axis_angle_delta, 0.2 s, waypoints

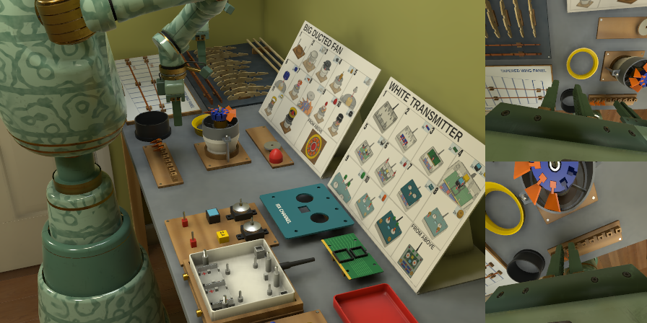R 275 -30 107, 0 -2 -100, -19 -98 2, 10. L 392 150 195, 0 -1 -100, -24 -97 1, 28. Base. Camera 1 -1579 859, 24 84 -49, 95 -29 -3

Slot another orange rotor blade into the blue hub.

right position: -2.9 0.8 -3.7; rotation: 0.07 0.03 1.00 7.2
left position: 0.0 0.0 0.0
